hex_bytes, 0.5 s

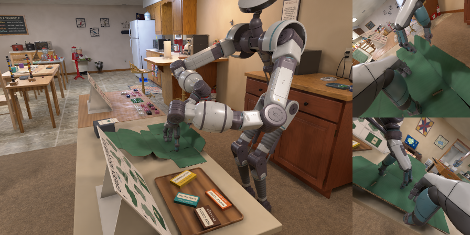R 21 520 1267, -13 99 -6, -92 -14 -36, 46, tips 21 17 153, 30 83 155, 6 84 155. L -33 564 1127, -2 100 1, 37 1 -93, 100, tips 22 3 153, 30 -118 154, 6 -118 154. Base. Camera 586, -1 35 94, 100 2 0

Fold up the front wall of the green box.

7FCA3081D9057FE801CFF80E8BD7EA8007B97E38017F97EF8008008008008008002BE800800800800800800800800800800800800
